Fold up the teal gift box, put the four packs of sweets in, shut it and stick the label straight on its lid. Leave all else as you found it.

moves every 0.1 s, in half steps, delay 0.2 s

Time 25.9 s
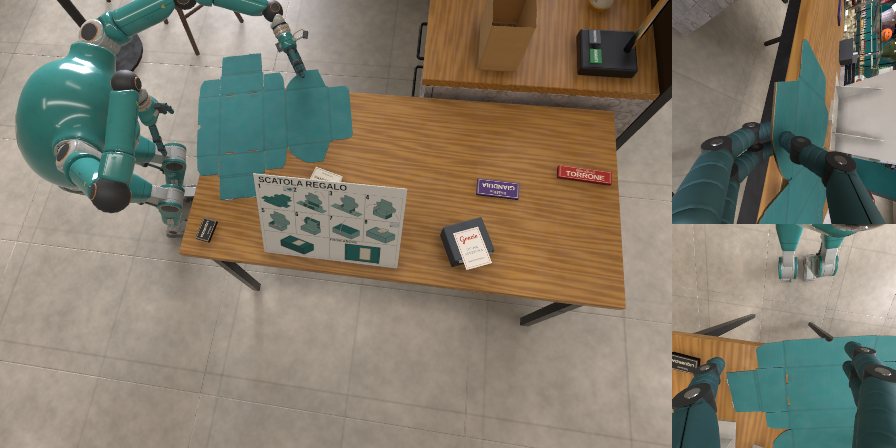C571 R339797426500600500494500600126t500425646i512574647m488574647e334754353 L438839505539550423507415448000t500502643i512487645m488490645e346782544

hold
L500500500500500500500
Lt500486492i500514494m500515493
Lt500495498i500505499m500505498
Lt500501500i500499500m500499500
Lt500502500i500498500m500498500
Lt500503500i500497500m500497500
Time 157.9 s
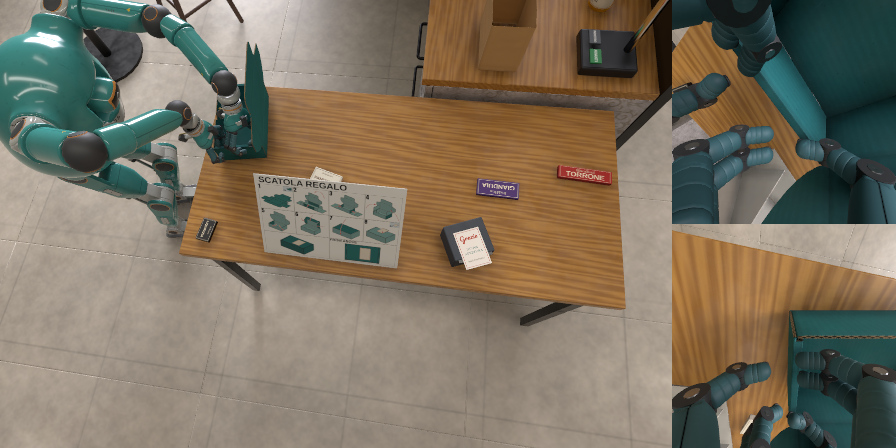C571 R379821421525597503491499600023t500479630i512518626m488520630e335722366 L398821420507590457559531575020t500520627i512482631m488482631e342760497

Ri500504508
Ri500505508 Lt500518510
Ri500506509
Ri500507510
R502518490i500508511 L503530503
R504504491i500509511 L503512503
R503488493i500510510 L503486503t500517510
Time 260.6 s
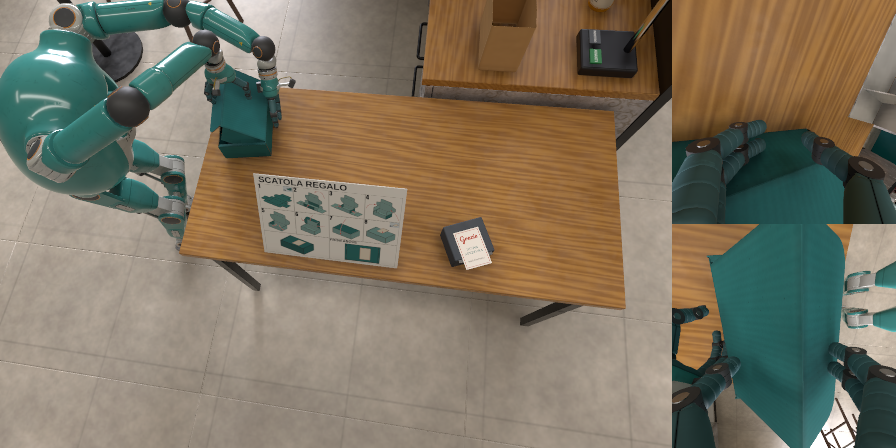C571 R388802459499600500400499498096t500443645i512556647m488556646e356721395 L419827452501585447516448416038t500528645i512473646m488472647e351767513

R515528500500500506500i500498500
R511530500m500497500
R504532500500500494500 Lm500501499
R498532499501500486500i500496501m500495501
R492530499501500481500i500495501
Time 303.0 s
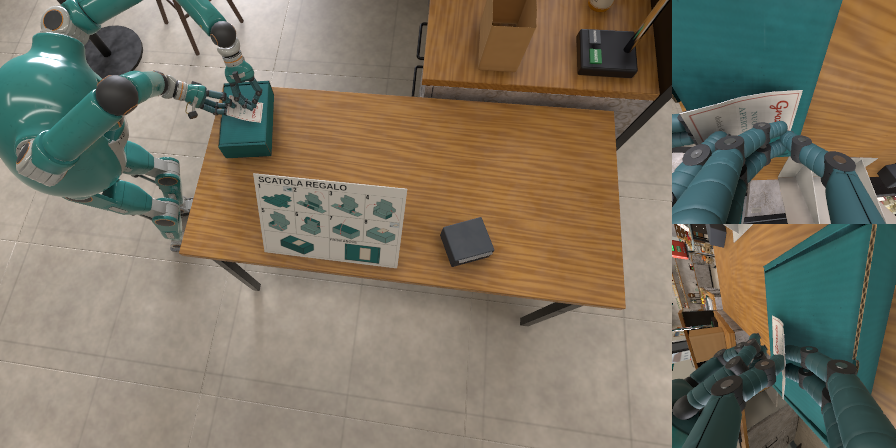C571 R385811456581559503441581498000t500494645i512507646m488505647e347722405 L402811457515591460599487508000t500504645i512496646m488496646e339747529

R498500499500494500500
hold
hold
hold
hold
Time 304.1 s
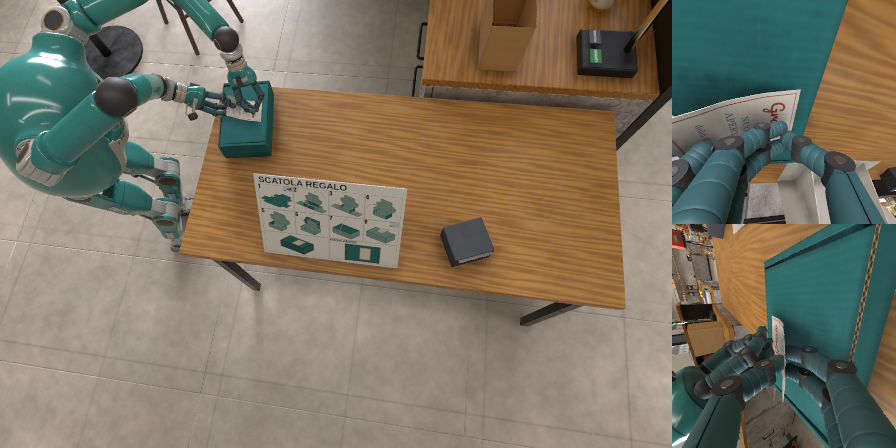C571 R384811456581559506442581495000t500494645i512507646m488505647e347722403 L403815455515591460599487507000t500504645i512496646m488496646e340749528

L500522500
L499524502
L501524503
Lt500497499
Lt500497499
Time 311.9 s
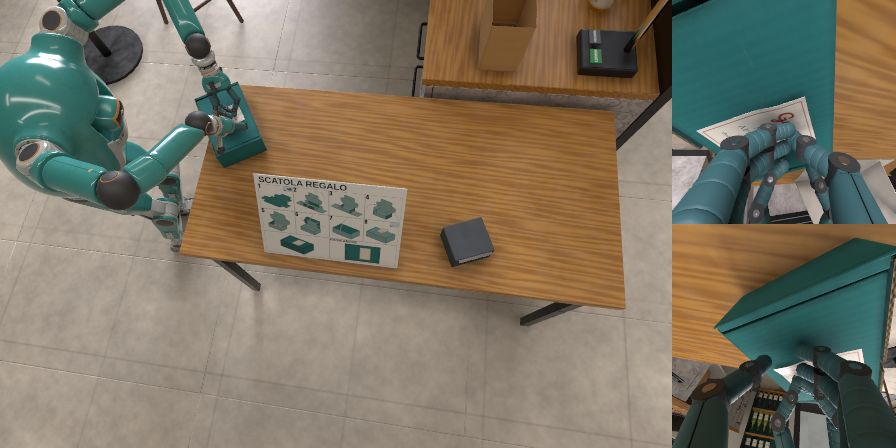C571 R390815437516586548402518502025t500478646i512520647m488521646e350737348 L382819454518590460598484508000t500510646i512504642m488501645e334744538

Lt500487495i500498502m500502499
R506520500 L493520502i500498502
R506502500i500509504 L493500502t500494497i500492503m500496500
R505476498 L492476503t500506499i500482505m500485502
R498448488e481468484 L488446508t500515500i500478504m500484501
R487426473i500499499 L481426516t500516500i500481502m500482501
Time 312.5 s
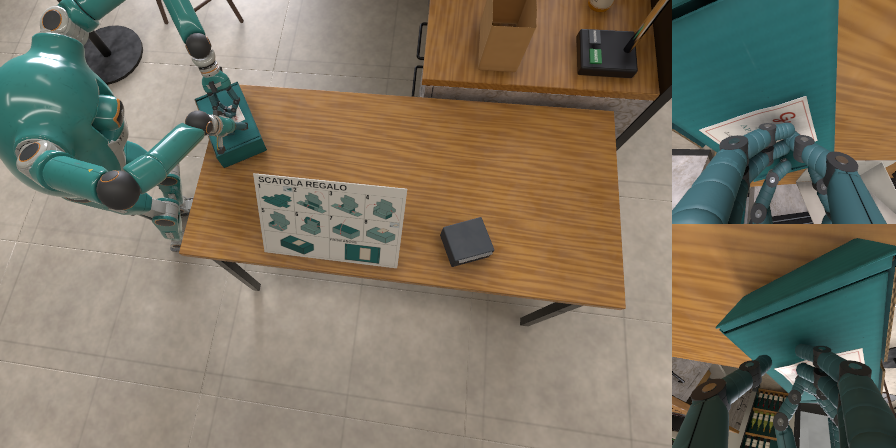C571 R391814437516587547402517502027t500478646i512523649m488521646e350736348 L381818455515591461599487508000t500507646i512500643m488498645e334743538

R473440449i500494497 L480436539
R467462431i500494497 L488454562
R466472422i500496498 L497464574t500502500
R463474419 L498466577
R461474420i500499499 L495468578i500499500
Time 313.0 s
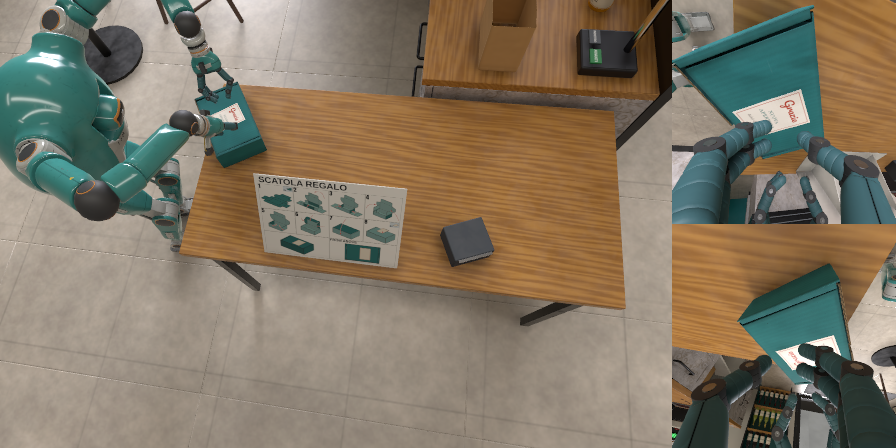C571 R386799425518586548402519502026t500478646i512522648m488521646e338729333 L378802465515591460599487508028t500523645i512478646m488478646e323736548

R463476425 L495468578
R479486455 L495468578
L497470572e458494531
L499482545e475494514
R502504501 Le490494503
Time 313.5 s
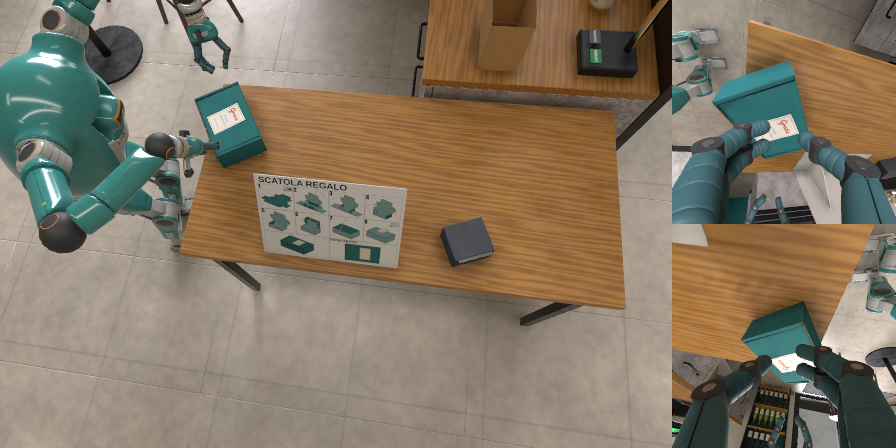C571 R378793408518586548402519503026t500478646i512521646m488521646e325730320 L376793484515591460599487508030t500524645i512477646m488477646e313736557

hold
hold
hold
hold
L501504503
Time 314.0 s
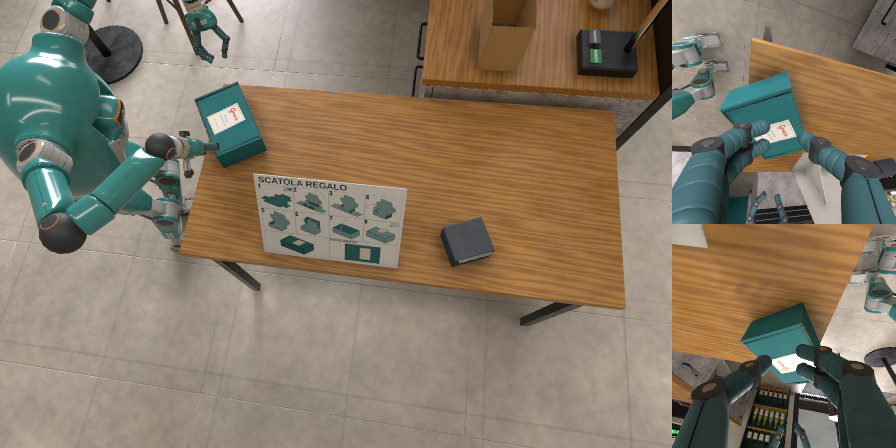C571 R378793408517586548402519502026t500478646i512521646m488521646e326730320 L376790489515591460599487508030t500524645i512477646m488477646e309734559

R500502500 L501506503
hold
L500502500
hold
hold
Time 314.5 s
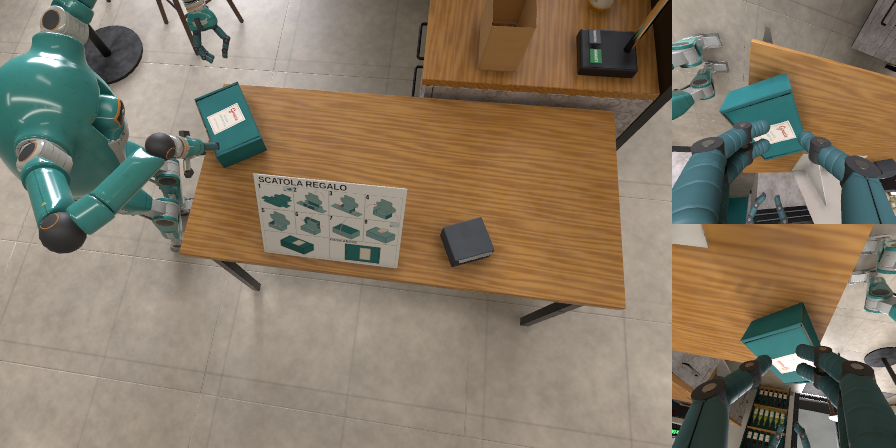C571 R378793408517586547402519502026t500478646i512521646m488521646e326730320 L376791490515591460599487508030t500524645i512477646m488477646e309735559

R483510517498498499500
R465518535494498498500
R447526552491498496500e524480531
R437530561489498496500e534474546
R433532566489498496500e542472557
R433532566491500496500
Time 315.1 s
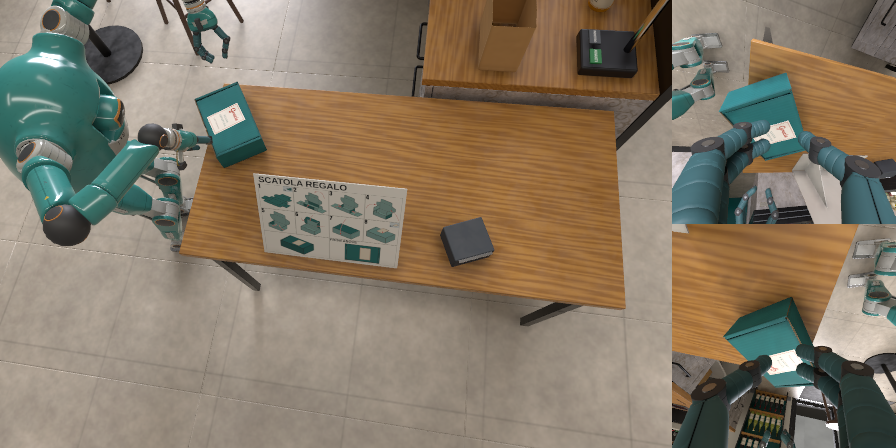C571 R367799418519589543402521499026t500478646i512521646m488521646e331727326 L376791490515591460599487508030t500524645i512477646m488477646e310735560

R433534566491500496500
R432534568491498496500
R432534568491498496500
R438538566489498496500e549494620
R455554564491498496500e546514628
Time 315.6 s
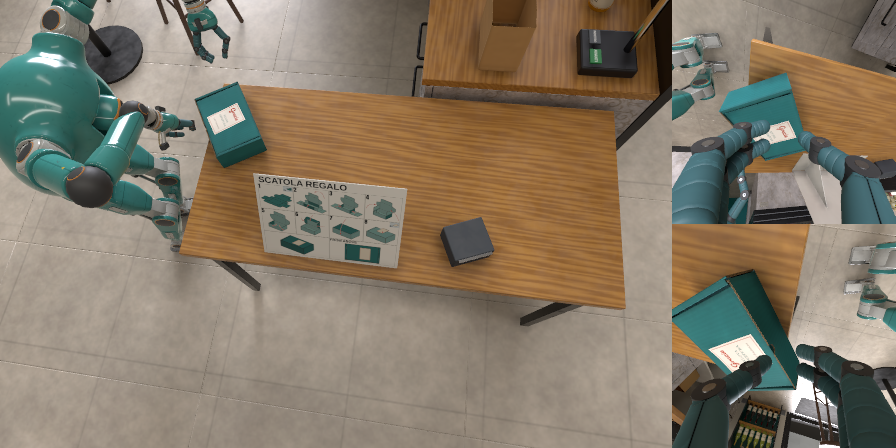C571 R348808437521592534403524495026t500478646i512521646m488521646e345722350 L376791490515591460599487508030t500524645i512477646m488477646e309735559

R473568563493500497500e544534618 Le500498500
R491572556494500498500e536548600
R505566547494498498500e526548577
R527540530e514534536
R543516517e506512502
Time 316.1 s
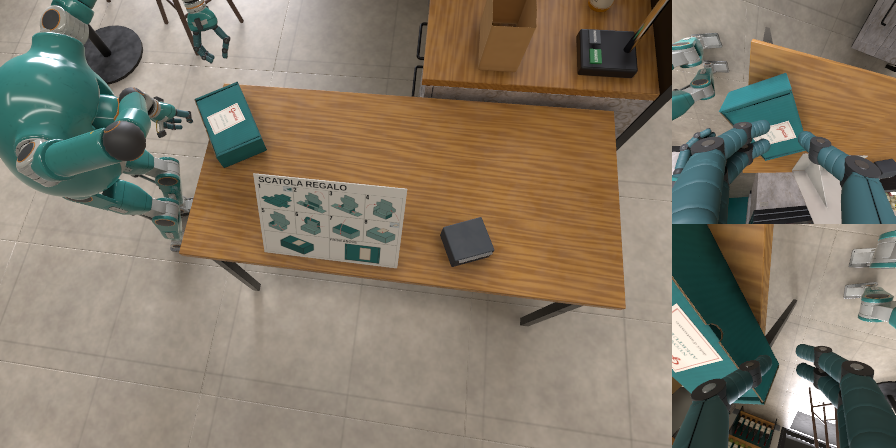C571 R341824451523593528404526492026t500478646i512521646m488521646e353728376 L376791490515591460599487508030t500524645i512477646m488477646e309735559

R545508507e504508491
R547498506e499500491
R543502504e500504494
R545500507t500498500e500502494
R543502506e500502494
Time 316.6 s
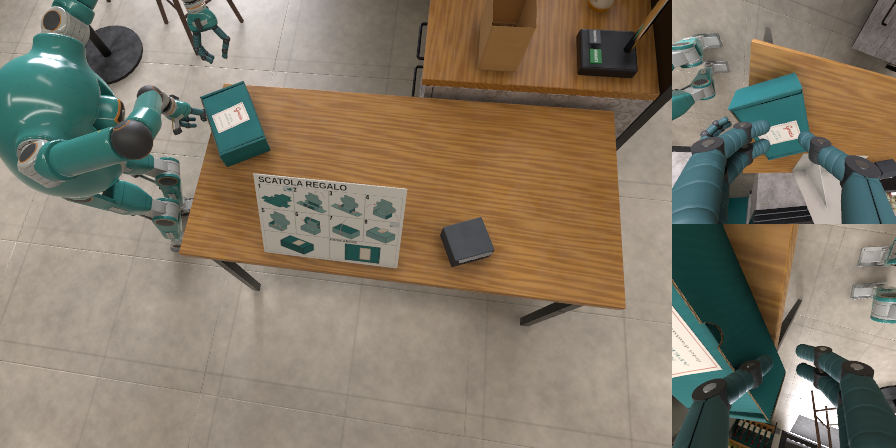C571 R352827455524593527404527492024t500479645i512521646m488521646e355732380 L376791490515591460599487508030t500524645i512477646m488477646e310735560

R543500506
R543500506
R539504505t500498500
R535502505
R525498503t500498501
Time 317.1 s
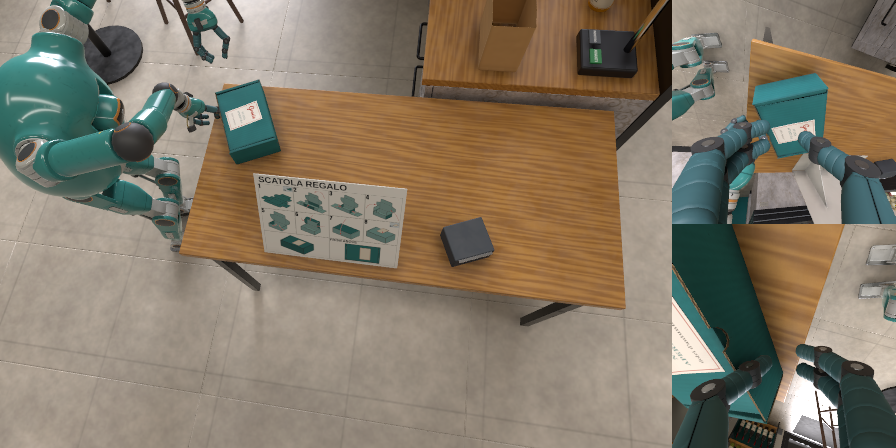C571 R365827457524593527404527492026t500478645i512521646m488521646e356733378 L376791490515591460599487508030t500524645i512477646m488477646e309735559

R500488500
R480472496
R480448496t500501500e484458492
R496430494501500503500
R515434478509496510500
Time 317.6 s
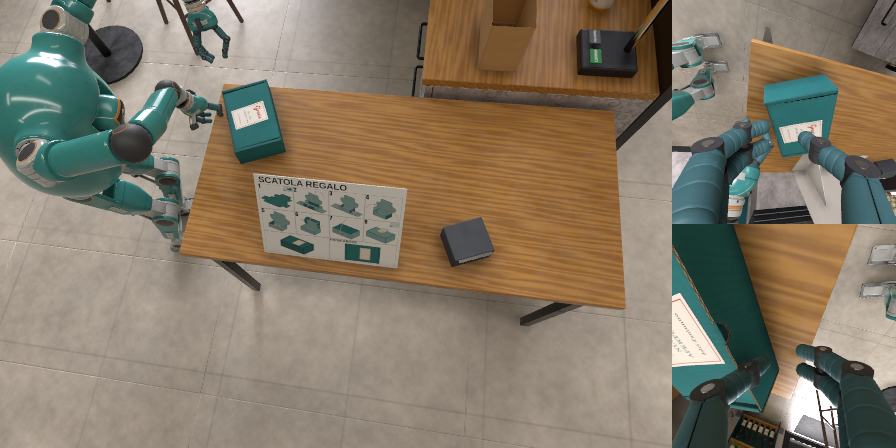C571 R365821457524593527404527492027t500476646i512521646m488521646e354729377 L376791490515591460599487508030t500524645i512477646m488477646e309735559

R531448460515492517500
R537464456515490517500
R531476465514492514500
R516488481
hold
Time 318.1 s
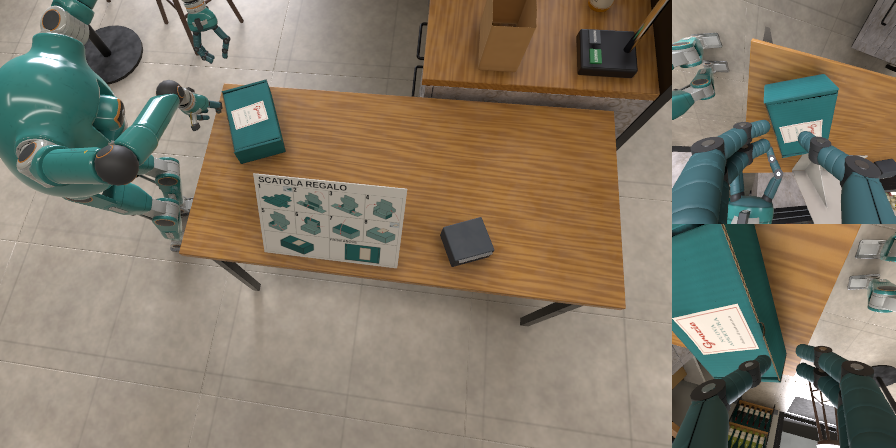C571 R371808449513592538402518489026t500477646i512521646m488521646e351728361 L376791490515591460599487508030t500524645i512477646m488477646e309735560

hold
hold
hold
hold
R522502509492496503500
R546504520483492504500
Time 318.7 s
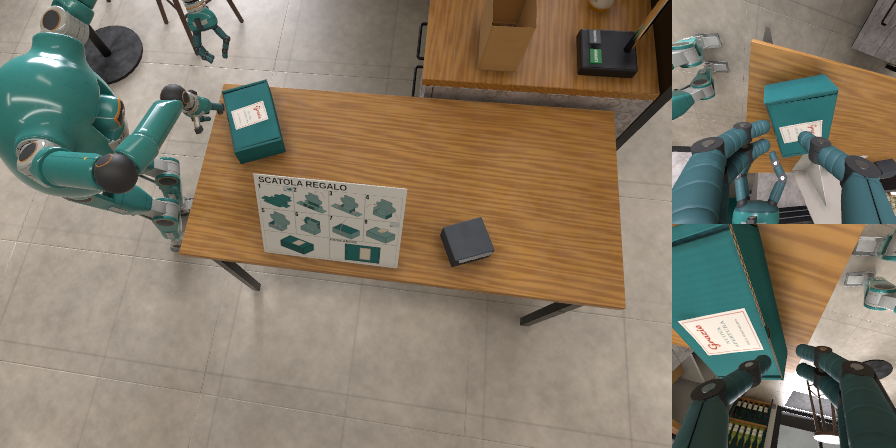C571 R372807448511591540402517488026t500477646i512521646m488521646e351730356 L376791490515591460599487508030t500524645i512477646m488477646e309735559

R567508531476490506500
R579508535470488505500
R580510536470486505500
R577508535473488504500
R569512532475490503500
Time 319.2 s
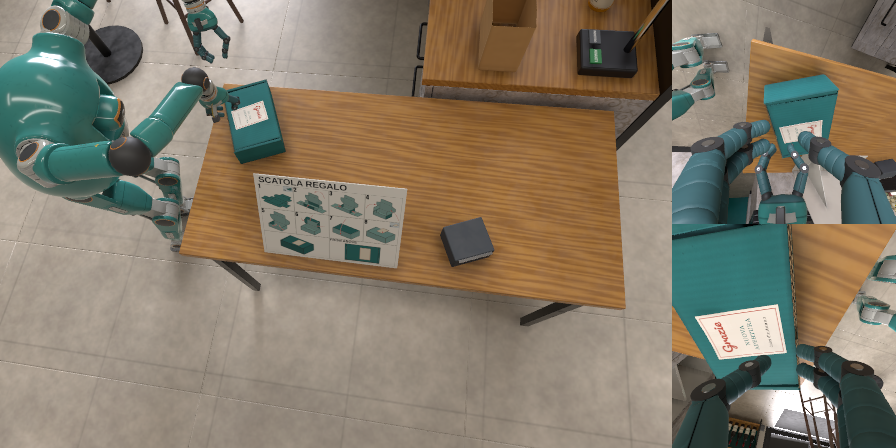C571 R385809453504597524403510479026t500477646i512521646m488521646e356734372 L376791490515591460599487508030t500524645i512477646m488477646e309735559

R560518528480492503500
R545526522487494501500
R525530512494498500500
R512530503
R504524500
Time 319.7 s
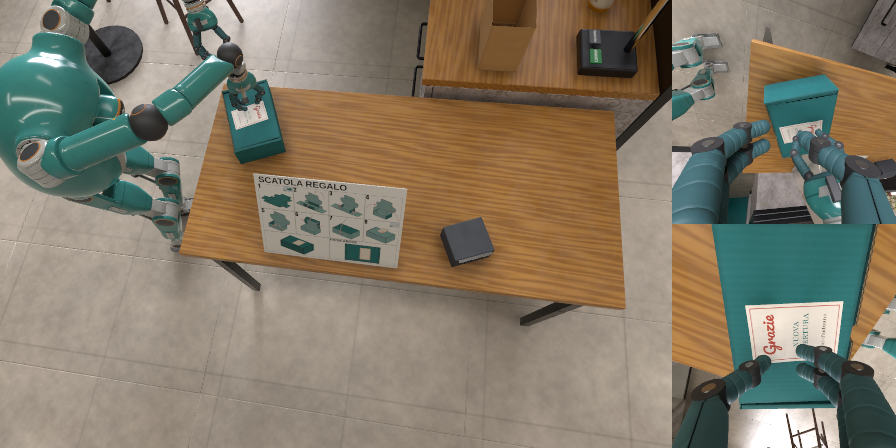C571 R402814461498600503405499468026t500477646i512521646m488521646e356748403 L376791490515591460599487508030t500524645i512477646m488477646e309735559

R502516501
R500516500
hold
hold
Rt500496502
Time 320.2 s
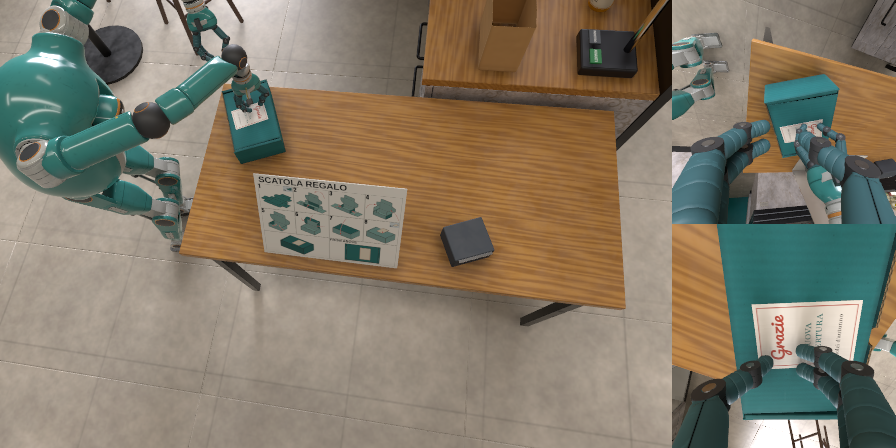C571 R403817461500600503405501469024t500480644i512521646m488521646e356749403 L376791490515591460599487508030t500524645i512477646m488477646e309735559

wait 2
R498500499t500495502
R501486492
R515484456500500500500t500495502
R525488426501500496500t500499500
R519504441t500502499
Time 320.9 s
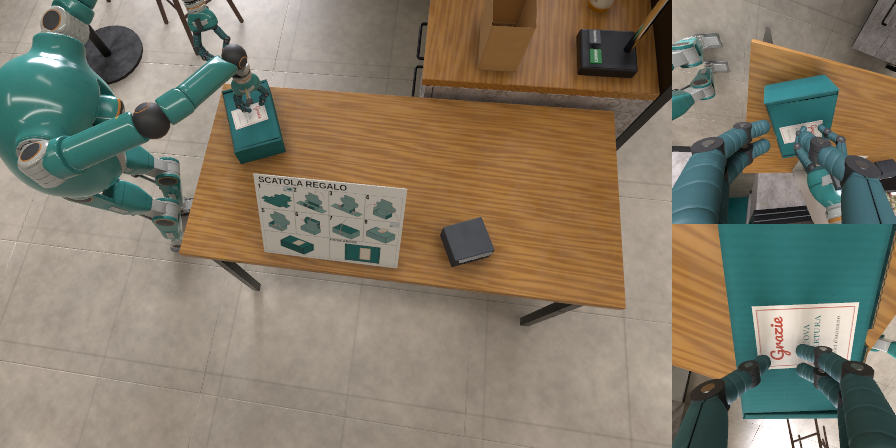C571 R404816460499600503405500468028t500476646i512521646m488521646e356748403 L376791490515591460599487508030t500524645i512477646m488477646e310735560

R506514479
R500520500
R499518502t500501500
R498514499
R498512499
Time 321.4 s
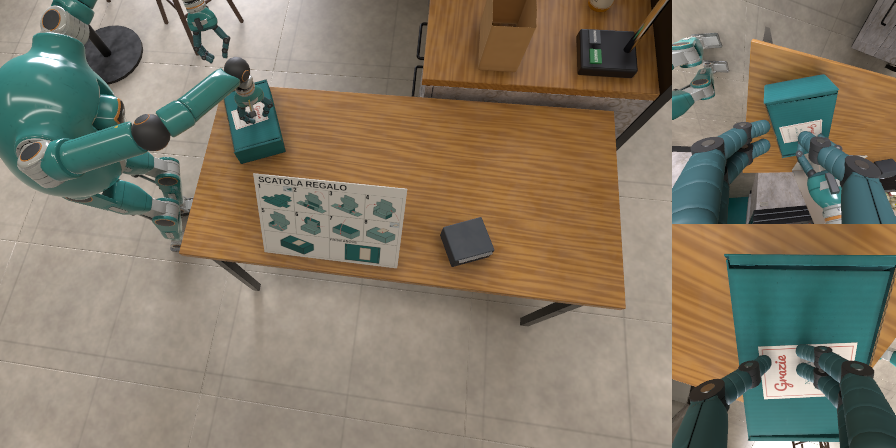C571 R407817450502600503405503469026t500478645i512521646m488521646e358747393 L376791490515591460599487508030t500524645i512477646m488477646e309735559

R498500499
R494488500
R473484498501500498500e496468477
R453488494502500494500
R464502494
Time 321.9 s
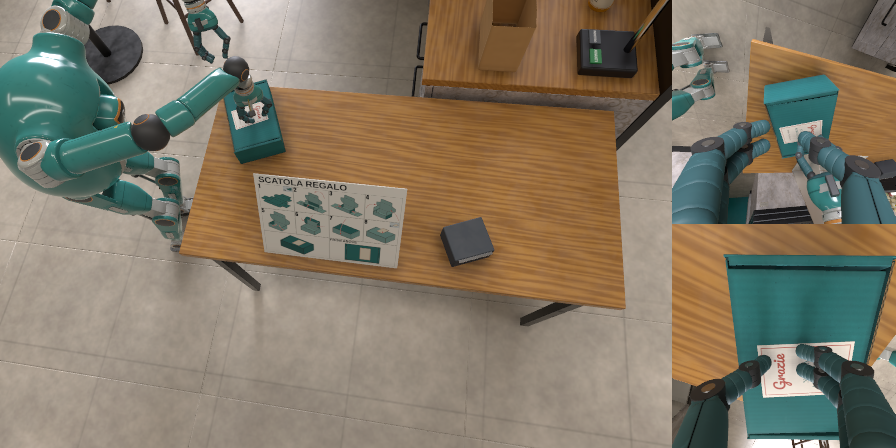C571 R406816450501600503405502469026t500478646i512521646m488521646e358746393 L376791490515591460599487508030t500524645i512477646m488477646e310735560

R486516497
R500520500500500500500
R499520502
R499514502
R500512500
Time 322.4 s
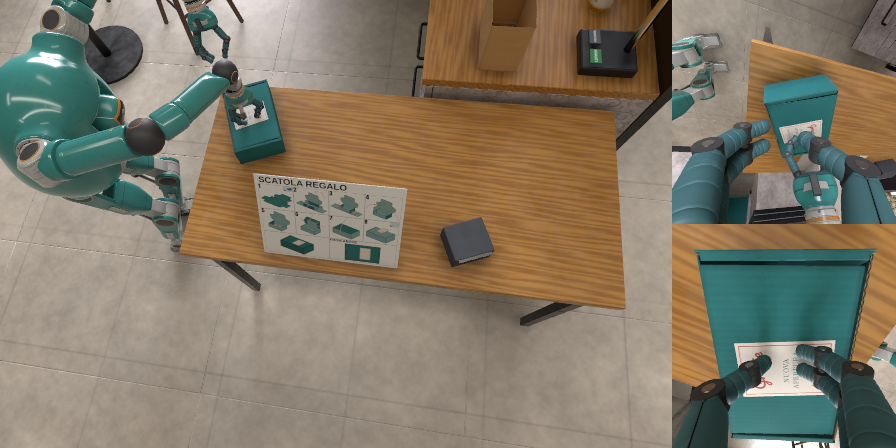C571 R400817450504600504405505469026t500478645i512521646m488521646e358741387 L376791490515591460599487508030t500524645i512477646m488477646e309735559

R500498500
R498486506i500501501m500501501
R489482534
R480488561
R485504548
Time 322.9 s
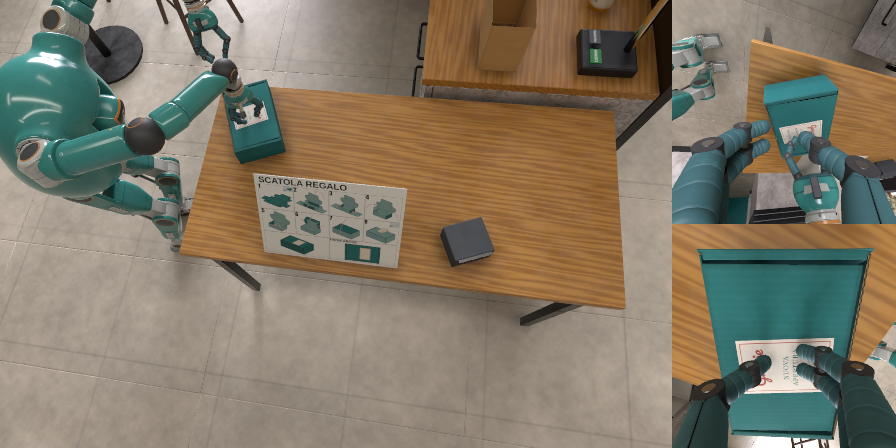C571 R400815451504600504405505469027t500478646i512521647m488521647e358741387 L376791490515591460599487508030t500524645i512477646m488477646e309735559

R495514517i500499500
R501520498
R501520498
R500514500
R500512500
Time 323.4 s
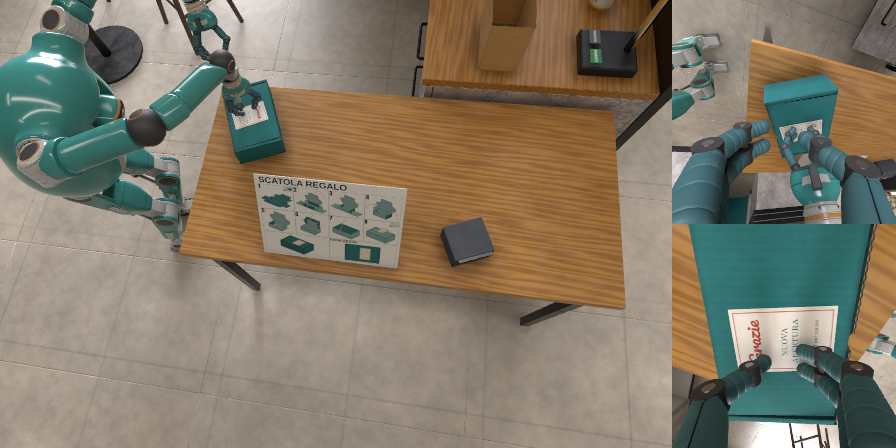C571 R397817458504600504405505469026t500478646i512521647m488521647e357742394 L376791490515591460599487508030t500524645i512477646m488477646e309735559

R502500501
R498486499
R477482493i500501500
R460488486
R468504488
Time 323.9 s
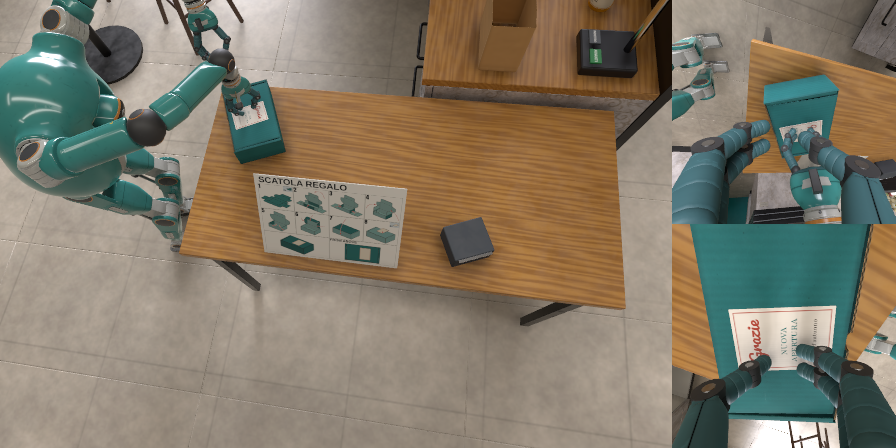C571 R397815458504600504405505468026t500478646i512521647m488522647e357742394 L376791490515591460599487508030t500524645i512477646m488477646e310735559

R490514494
R500522500
R502524501
R500516500
R500514500m500499500
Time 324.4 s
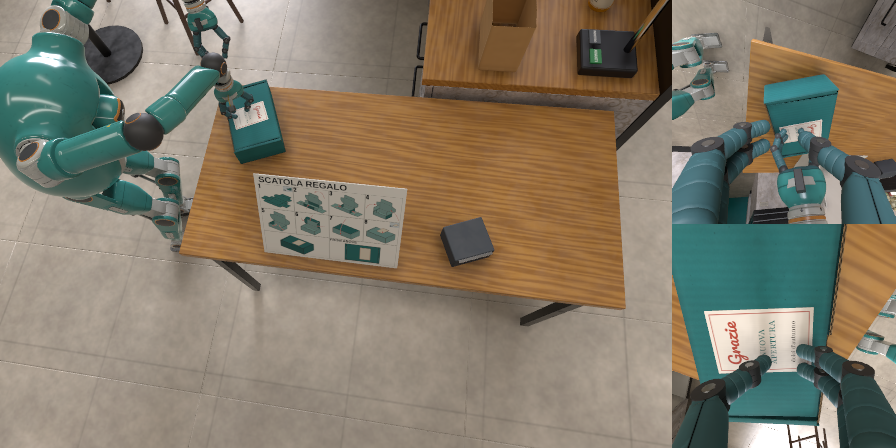C571 R391817456504600504405505469027t500478646i512521646m488522647e357740389 L376791490515591460599487508030t500524645i512477646m488477646e309735559

R500500500i500500501
R502484494
R511480466i500500501
R520488439
R515504452
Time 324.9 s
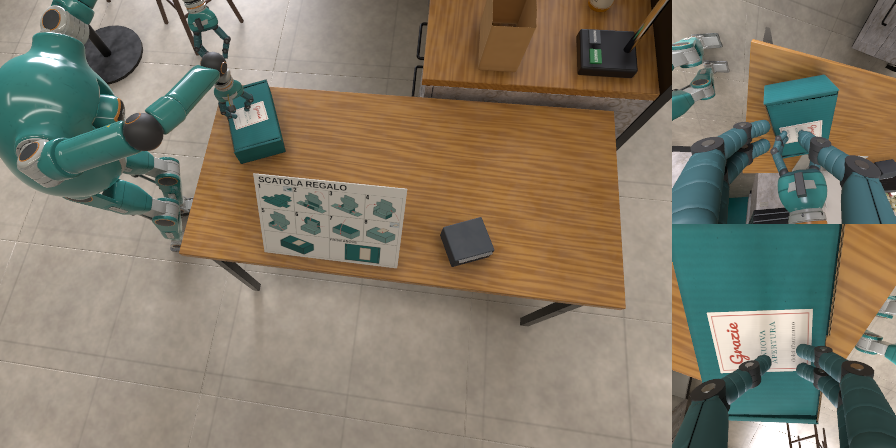C571 R392815455504600504405505468026t500478646i512521647m488521647e357739389 L376791490515591460599487508030t500524645i512477646m488477646e310735559

R507516483e501500492
R500522500i500500499
R499522502
R499516502
R499514502
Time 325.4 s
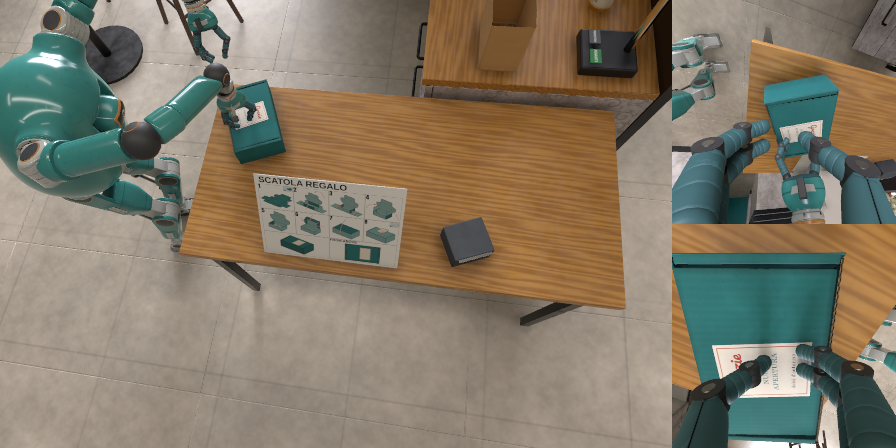C571 R394817447504600504405505469026t500478646i512521646m488521646e357738382 L376791490515591460599487508030t500524645i512477646m488477646e310735560

R499498502i500500501
R502478501
R507454494502500501500
R511440483506502500500
R517446474515502500500
